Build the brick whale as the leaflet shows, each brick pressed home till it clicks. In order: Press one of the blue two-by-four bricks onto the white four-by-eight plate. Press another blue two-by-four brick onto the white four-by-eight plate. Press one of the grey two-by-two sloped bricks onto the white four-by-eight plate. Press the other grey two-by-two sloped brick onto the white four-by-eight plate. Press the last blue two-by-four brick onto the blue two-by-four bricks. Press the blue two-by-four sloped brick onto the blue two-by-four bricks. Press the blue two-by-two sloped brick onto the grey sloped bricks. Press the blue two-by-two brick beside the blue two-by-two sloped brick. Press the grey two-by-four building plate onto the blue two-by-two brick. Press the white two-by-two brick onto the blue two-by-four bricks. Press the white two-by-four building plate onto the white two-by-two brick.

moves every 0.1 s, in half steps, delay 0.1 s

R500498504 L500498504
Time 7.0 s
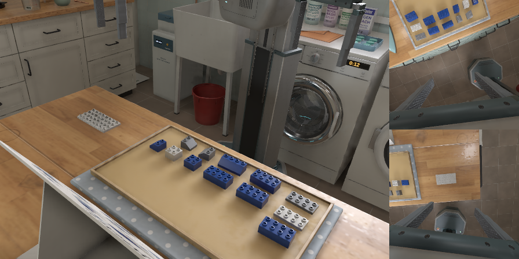C532 R443570496500600500439500579128e433514581 L579566450500600500439500579128e662502468

B502502494
B507506479
L500498502 B513512461
B518515447
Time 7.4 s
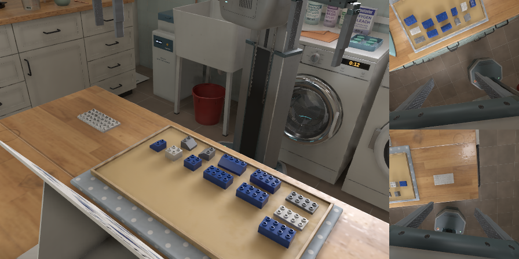C532 R437570501500600500443500582128e432514585 L571566447500600500444500583128e654502460

B520516444
B518514451
B512510466
hold
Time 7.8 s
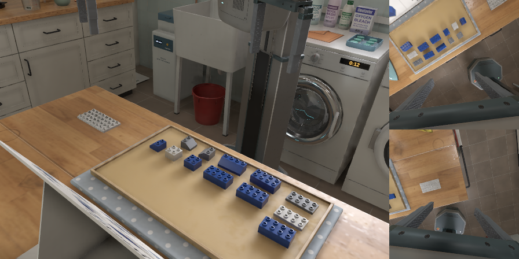C532 R421571510501600500455500589128e428514595 L546567438501600501455500589128e632502441

hold
hold
hold
hold
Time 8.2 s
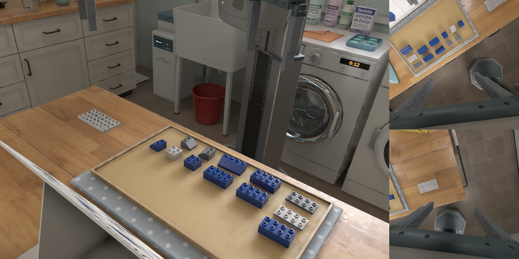C532 R422570512500600500456500590128e428514596 L547566440500600500456500590128e631502441

hold
hold
hold
R495496524 L500518504498498500460
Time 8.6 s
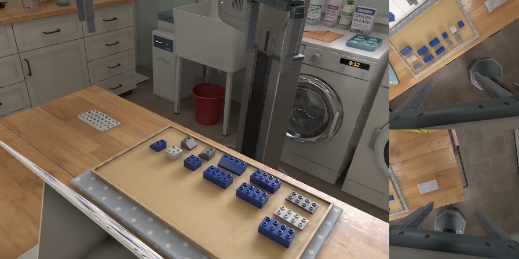C532 R421570511500600500456500590128e428514596 L546566439500600501456500590128e631502441

R486498545 L496544500498494502460
R469500577 L490584496500488500460
R460500604 L488610494500484500486
R453498622 L486628493500482500500
